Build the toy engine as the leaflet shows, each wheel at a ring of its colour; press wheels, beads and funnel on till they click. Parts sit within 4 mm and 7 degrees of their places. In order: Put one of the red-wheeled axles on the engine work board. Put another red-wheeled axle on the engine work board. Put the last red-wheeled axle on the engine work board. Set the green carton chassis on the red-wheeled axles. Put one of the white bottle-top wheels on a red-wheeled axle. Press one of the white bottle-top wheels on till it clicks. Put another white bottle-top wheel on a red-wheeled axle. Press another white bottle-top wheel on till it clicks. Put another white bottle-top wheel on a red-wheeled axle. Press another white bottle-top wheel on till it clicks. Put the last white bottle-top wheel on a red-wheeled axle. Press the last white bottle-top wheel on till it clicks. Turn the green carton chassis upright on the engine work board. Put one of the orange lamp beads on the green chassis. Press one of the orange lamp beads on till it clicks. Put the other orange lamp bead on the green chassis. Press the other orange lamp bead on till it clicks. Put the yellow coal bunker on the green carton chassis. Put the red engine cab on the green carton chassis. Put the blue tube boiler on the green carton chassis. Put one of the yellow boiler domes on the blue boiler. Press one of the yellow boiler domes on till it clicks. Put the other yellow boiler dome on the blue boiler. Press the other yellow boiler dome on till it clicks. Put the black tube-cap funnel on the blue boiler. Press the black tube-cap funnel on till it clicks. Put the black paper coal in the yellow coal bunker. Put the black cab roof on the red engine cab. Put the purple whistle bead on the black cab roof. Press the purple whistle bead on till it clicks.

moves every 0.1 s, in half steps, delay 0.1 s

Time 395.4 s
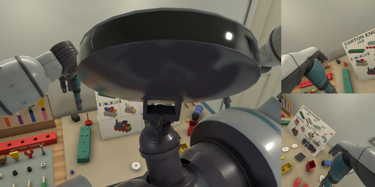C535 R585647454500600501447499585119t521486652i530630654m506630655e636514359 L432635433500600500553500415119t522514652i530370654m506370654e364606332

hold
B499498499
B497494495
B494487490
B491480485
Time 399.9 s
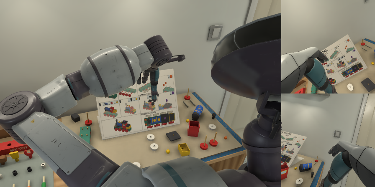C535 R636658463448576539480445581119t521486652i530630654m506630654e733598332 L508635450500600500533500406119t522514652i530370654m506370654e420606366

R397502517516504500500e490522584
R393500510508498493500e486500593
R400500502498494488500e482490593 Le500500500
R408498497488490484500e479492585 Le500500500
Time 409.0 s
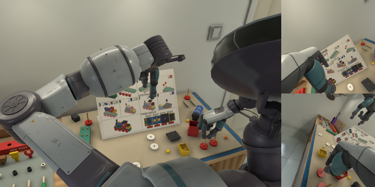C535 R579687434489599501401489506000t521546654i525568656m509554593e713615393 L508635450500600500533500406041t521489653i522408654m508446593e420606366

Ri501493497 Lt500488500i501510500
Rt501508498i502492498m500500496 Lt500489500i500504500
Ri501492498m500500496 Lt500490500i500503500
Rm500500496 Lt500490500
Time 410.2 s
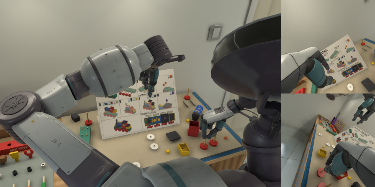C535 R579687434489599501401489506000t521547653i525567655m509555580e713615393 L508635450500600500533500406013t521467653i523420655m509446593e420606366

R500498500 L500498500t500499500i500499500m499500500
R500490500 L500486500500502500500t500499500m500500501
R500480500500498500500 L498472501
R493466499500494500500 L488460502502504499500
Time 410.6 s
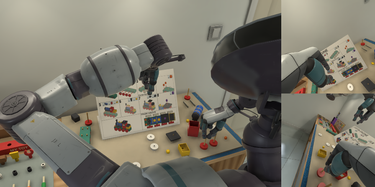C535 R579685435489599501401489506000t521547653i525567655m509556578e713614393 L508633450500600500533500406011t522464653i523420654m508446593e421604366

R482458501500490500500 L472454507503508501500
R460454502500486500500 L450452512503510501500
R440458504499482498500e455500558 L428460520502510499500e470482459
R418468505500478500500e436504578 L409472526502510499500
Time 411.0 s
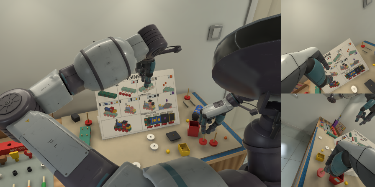C535 R575678435489599500401489499000t521547653i525567655m509556578e710614396 L503624451499600501528501404011t522464653i523420655m509446593e418602363

R401480508500478500500 L396484531503512501500
R391492507499478498500 L390494533504512500500
R387492507500478500500 L388494534504510500500
R386496505501478502500e392514582 L389500531503510498500e472510447
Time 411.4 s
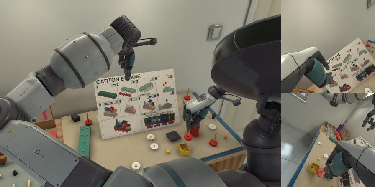C535 R556673436490599498402490484000t521547653i525567655m509556578e694617414 L482620458499600503520503402011t522464653i523420655m509446593e411602352

R387496504501478502500e388510575 L391508530504512500500e477510451
R388498506500478500500e384512568 L391516530504512500500e480516456
R387500507500478500500e381516558 L391524530504510500500e482518464
R385502508501478502500e382516551 L390526533504510500500
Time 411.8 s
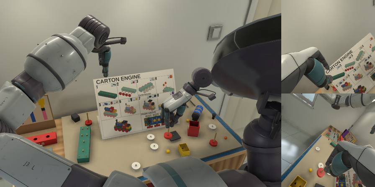C535 R532672437490599496406490468000t521547653i525567655m509556578e670620431 L459621464500600504512504401011t522464653i523420655m509446593e405605342

R387504507501478502500e378514544 L393530531504510500500
R388506506501478502500e374514537 L403538527503510501500
R390506505501478502500e376514529 L415546525504512502500
R401516503501478502500e385518519 L435564519505512502500
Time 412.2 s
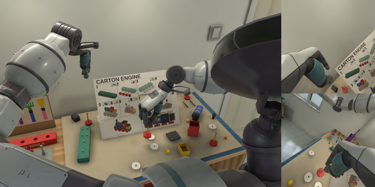C535 R504673439491599494414489451000t521547653i525567655m509556578e637624442 L434629472501600506503506400011t522464653i523420655m509446593e403610337

R415528504503480501500e398520510 L454580512504510500500
R437536503503484501500e421522503 L476598507504510500500
R458536503501488502500 L493606504504510500500
R480538502500492500500 L500614500503510501500
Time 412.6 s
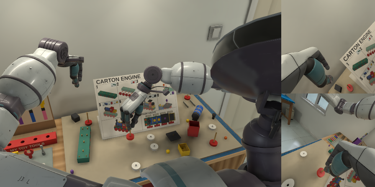C535 R488679440492599493421489439000t521547653i525567655m509556578e619628443 L426647474501600509494509401011t522464653i523419655m509446593e403619333

R492530502500494500500 L500610500503510501500
R498518501 L500600500503510501500e502536487
R500508500 L500584500503508501500e502528492
R502502499 L500560500e502520495
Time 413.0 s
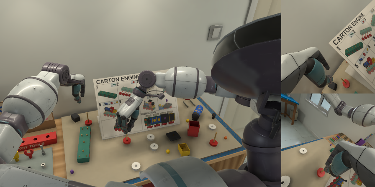C535 R486685440492599492424489436000t521547653i525567655m509556578e617631443 L426668474502599510488510401011t522464653i523419655m509446593e403626331

L502544499502502499500
L500522500
L500508500
Rt502508498
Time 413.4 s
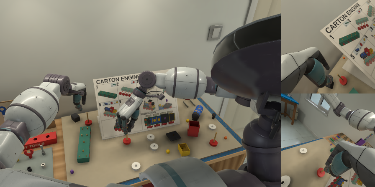C535 R486685440492599493424489436000t521547653i525567655m509556578e617631443 L426677474502599511486511402011t522464653i523419655m509446593e403629330

hold
hold
R503504505503500501500 L504506500498502501500
R505506509 L510514497498504501500
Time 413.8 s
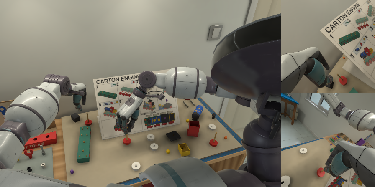C535 R486685440492599493424489436000t522547654i525567655m509556578e617631443 L426678474502599511486511402011t522464653i523419655m509446593e403629331

R504508507 L514522497500504500500
R501508502 L516528496500504500500
R498506501 L515532498
R498504501 L513532499
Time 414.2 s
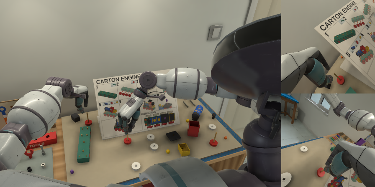C535 R487687441492599494424490436000t522547654i525567655m509556578e618632443 L429683473502599510483511402011t522464653i523419655m509446593e404632331

R500502500 L511528499
L510526497
L508518498
L504510500
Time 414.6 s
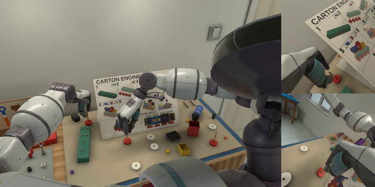C535 R487687441492599494424490436000t522547654i525567655m509556578e618632443 L431688473502599510482510402011t522464653i523419655m509446593e404634330

L503504501
hold
L500500500
hold
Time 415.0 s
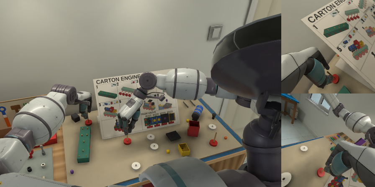C535 R487687441492599494424490436000t522547654i525567655m509556578e618632443 L432689473502599510482511402011t522464653i523419655m509446593e405634330

Rt502506498i501495498 Lt500499500i500501500
Rt500502499i500498499 Lt500496500i500504500
Rt500499500i500501500
Lt500496500i501504500
Rt500499500 Lt500497500i501504500
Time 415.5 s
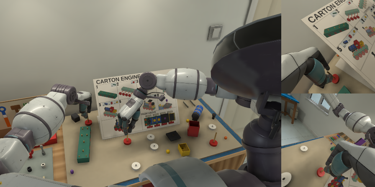C535 R487687441492599494424490436000t522546653i524569655m509556578e618632443 L432689473502599510483511402006t522461653i523423655m509446593e405634330

Rt500499500i500501500 Lt500497500i501504500
Rt500497500i499503500 Lt500497500i500504500
Rt500493500i499508500m500499503 Lt500497500i500504500
Rt500491500i499510500m500499505 Lt499496500i500504500
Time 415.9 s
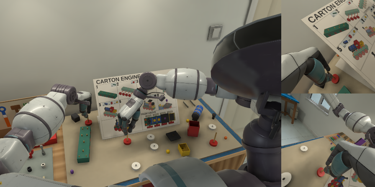C535 R487687441492599494424490436000t521544654i524570655m509556578e618632443 L432689473502599510483511402001t522458653i524427655m509446593e405634330

Ri499509500m500497507 Li500504500
Rm500500509 Lt500496500i501504500
Rm500501506 Lt500496500i500505500
Rm500500503 Lt500498499i500502499m500500499
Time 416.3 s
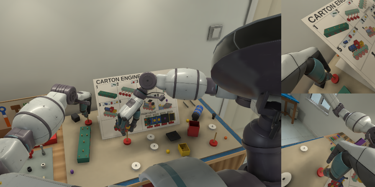C535 R487687441492599494424490436011t521536653i523581655m509554588e618632443 L432689473502599510483511402000t521454653i525431655m509446593e405634330

Rm500500503 Lt501495498i501505498m500500496
Rm500500503 L500500500
R500490500 L499492498t501493498i501506498m500500496
R504480500m500501502e502482503 L500482496500502500500m500500496
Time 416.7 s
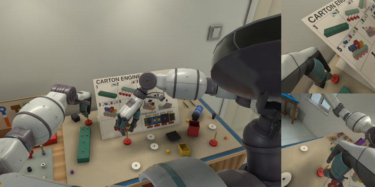C535 R487687441492599494424490436011t521536653i523581655m509554591e618632443 L432689473502599510483511402000t521454653i525432655m509446590e405634330

R521472500 L498464488500504500500i501506498m500500496
R542470501500502500500 L494448481497506499500m500500496
R573478502 L490430471496508500500i501507498m500500496e486464483
R597486505500502500500 L493414463495510498500m500500496e484458479
